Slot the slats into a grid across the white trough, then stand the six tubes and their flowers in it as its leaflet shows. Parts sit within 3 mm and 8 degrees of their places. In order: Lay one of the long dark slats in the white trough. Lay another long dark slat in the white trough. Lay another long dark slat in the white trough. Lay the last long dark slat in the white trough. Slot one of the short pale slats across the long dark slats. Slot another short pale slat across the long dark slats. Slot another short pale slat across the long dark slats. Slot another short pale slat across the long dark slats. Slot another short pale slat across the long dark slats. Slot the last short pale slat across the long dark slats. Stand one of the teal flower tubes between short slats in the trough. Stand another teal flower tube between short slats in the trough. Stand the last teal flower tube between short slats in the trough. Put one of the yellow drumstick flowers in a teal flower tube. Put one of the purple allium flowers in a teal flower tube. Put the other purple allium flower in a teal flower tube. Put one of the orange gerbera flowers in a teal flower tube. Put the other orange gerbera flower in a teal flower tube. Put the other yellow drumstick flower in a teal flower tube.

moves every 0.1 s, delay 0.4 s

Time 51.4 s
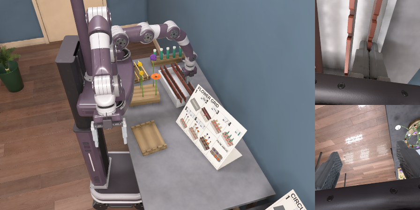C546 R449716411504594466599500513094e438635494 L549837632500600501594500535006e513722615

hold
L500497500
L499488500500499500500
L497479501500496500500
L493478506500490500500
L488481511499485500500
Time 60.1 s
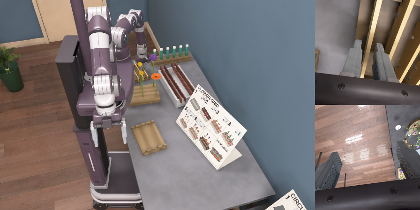C546 R449716411504594466599500513094e438635494 L467849682500600500408500461023e461726659

hold
L501486499500501500500
L504473498500503500500
L517467494500509501500
L530467489500514501500
L538470485499517500500
L540475482499518500500
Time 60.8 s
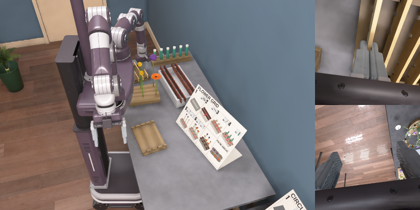C546 R449716412504594466599500513094e438635494 L467845682501600500407501463005e461724659

L539479481500518500500
L537482480500519499500
L535484478499519499500
L534486476499518500500
L532488475499519500500
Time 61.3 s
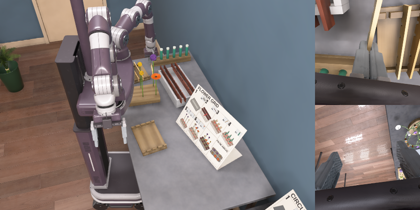C546 R449716411504594466599500513094e438635494 L486829674499600501400499493005e477706653

L531489474499519500500
L529491472500518499500
L528493471500518499500
L526494469499518500500
L525495468499519500500
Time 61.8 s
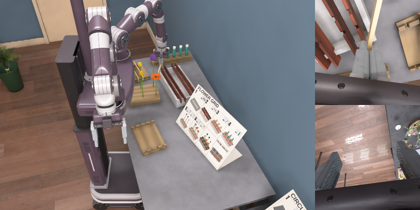C546 R449716411504594466599500513094e438635494 L505822661499600500404499529005e490699642

L524497467500519500500
L523499465500518500500
L523500464499518499500
L523501463499518499500
L523503461499518500500
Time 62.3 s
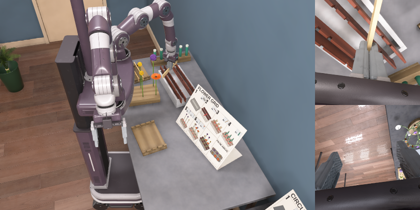C546 R449716411504594466599500513094e438635494 L518819646499600500418499557005e499696632

L524504460500518500500
L525505459500518499500
L525506459499517499500
L520506466499513500500
L514505475499509500500
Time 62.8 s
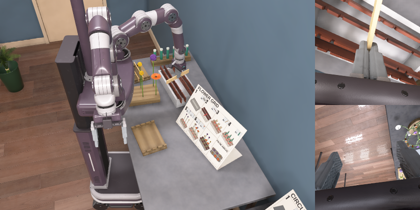C546 R449716411504594466599500513094e438635494 L532820623499600500445499584005e511698613

L507502487499505499500
hold
hold
hold
L500499500
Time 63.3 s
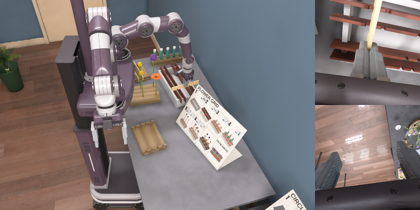C546 R449716411504594466599500513094e438635494 L542823607499600500465500594005e516702601

hold
L500503500
L500511500
L500515500501500499500
L499514500
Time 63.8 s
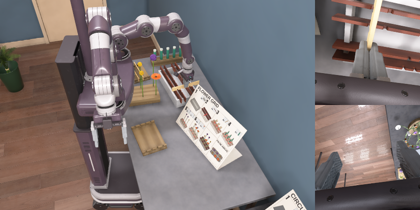C546 R449716411504594466599500513094e438635494 L542823607499600499465500594005e516702601

L499512499
L499510500
L499510500
L499509500
L499507500
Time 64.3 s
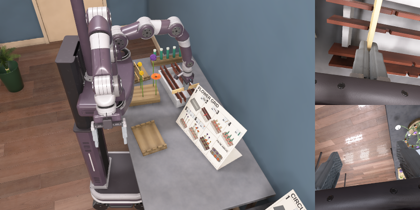C546 R449716411504594466599500513094e438635494 L543831607500600500465500594005e517709600

hold
hold
hold
hold
L500501500500500500515
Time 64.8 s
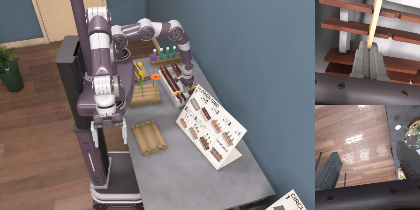C546 R449716411504594466599500513094e438635494 L542835607500600500465500594005e517713601

hold
L499500500
hold
L498492501
L498481503500498500500
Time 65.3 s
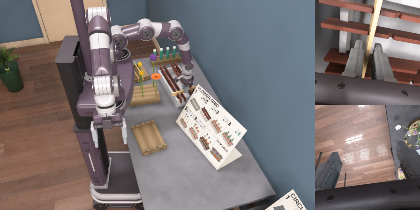C546 R449716411504594466599500513094e438635494 L542835607500600500465500594020e517713600

L494475513500494500500
L486475529500489500500
L480478540500485500520
L478482544500483500500
L477485544500481500500
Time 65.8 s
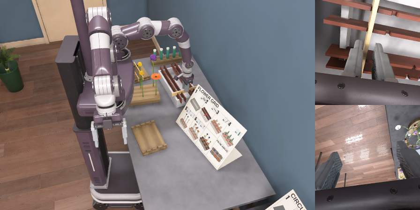C546 R449716411504594466599500513094e438635494 L542830608500600500463500593020e517710601

L476488541500481500500
L476490539500482501500
L475492538500482501500
L474494536501481501500
L473497534501481500500
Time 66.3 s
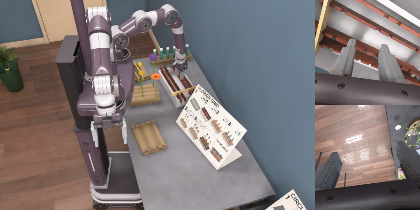C546 R449716411504594466599500513094e438635494 L531820631501600500436501577040e509698617

L472499533500481500500
L470500531500481501500
L469502528501482501500
L467505526501482500500
L465508524501482500500
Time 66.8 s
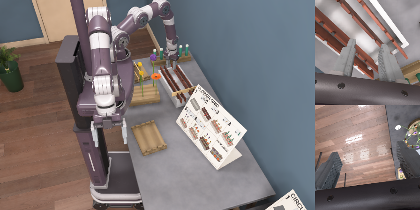C546 R449716411504594466599500513094e438635494 L517817651501600500414501550040e499695632

L464510521500481500500
L462511518500481500500
L460512515501482501500
L457514512501482501500
L455514511501482500500
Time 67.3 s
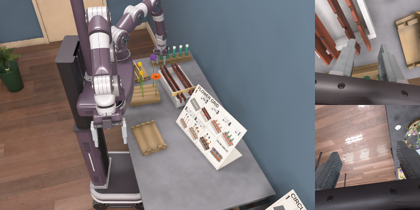C546 R449716411504594466599500513094e438635494 L497820667501600499401501513040e484698647

L454513512500482500500
L452514512500483501500
L456512509501485501500
L467508507501489501500
L479505504500494501500
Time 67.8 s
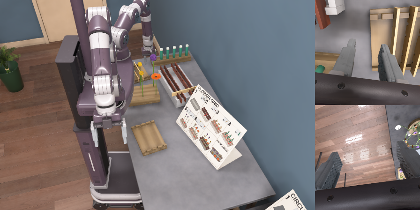C546 R449716411504594466599500513094e438635494 L476827674501600500402501482040e471703654

hold
hold
L501499499501500500500
hold
hold
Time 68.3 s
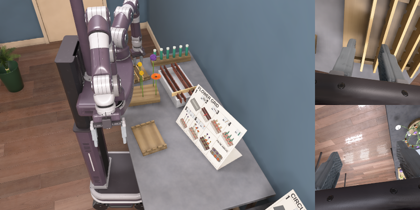C546 R449716411504594466599500513094e438635494 L458833679500600499408500462040e455708660

hold
L500509500500500500482
L500520500
L500525500
L500525499
L500522499
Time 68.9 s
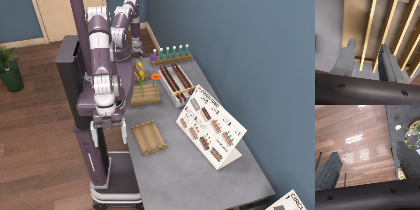C546 R449716411504594466599500513094e438635494 L458833679500600500408500462040e455710660

L500518499
L500511499
L500504499
hold
L500500499
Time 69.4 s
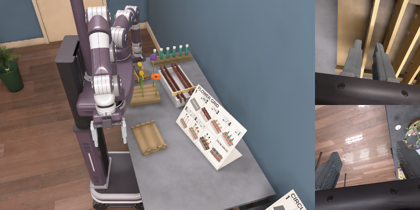C546 R449716411504594466599500513094e438635494 L458845679500600500408500462022e455721660

L500500499500500500478
L500499499
hold
hold
hold
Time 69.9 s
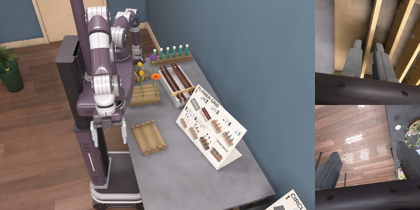C546 R449716411504594466599500513094e438635494 L458849679500600500408500462022e455725659

hold
L502487499500501500500
L506474499500503500500
L520469498500508500500
L534470495500514500500
L542473493500517500500
L545477492499518500500
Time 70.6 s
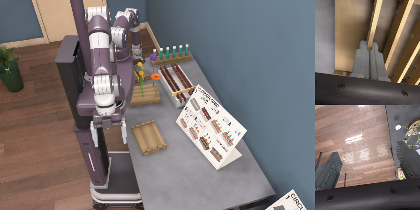C546 R449716412504594466599500513094e438635494 L459845679500600500407500463005e456719660

L544481490499519500500
L542483489500519500500
L540484487500518499500
L539486485499518499500
L538487484499518500500
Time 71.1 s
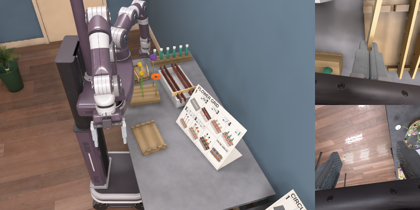C546 R449716411504594466599500513094e438635494 L479831676500600500400500491005e472707654

L537489482500518500500
L535490479500519499500
L533491477500519499500
L531492475500518500500
L530493472499518500500
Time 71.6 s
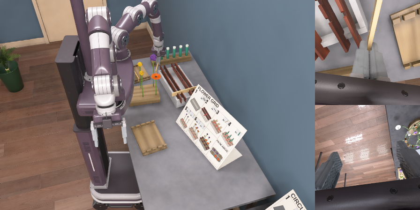C546 R449716411504594466599500513094e438635494 L500823668499600500403499525005e487702645

L528494469499518499500
L526495467500518499500
L523497465500518500500
L522498462499518500500
L522500460499519500500
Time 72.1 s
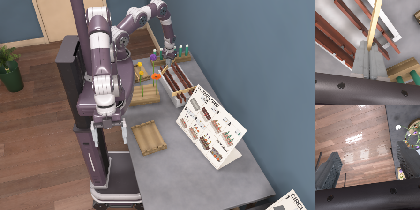C546 R449716411504594466599500513094e438635494 L518820654500600500418500557005e498699633

L522503458500519500500
L522506456500518499500
Re500501500 L520508457499516499500e519507471
L515508464499513499500
L510507474499509499500
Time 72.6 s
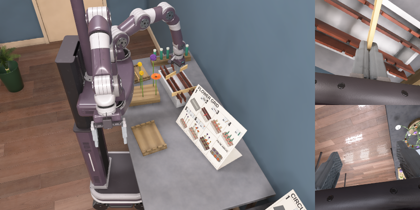C546 R449716411504594466599500513094e438635494 L530819636499600500440499580005e506698621

L505503486
L501500496500501500500
hold
hold
hold
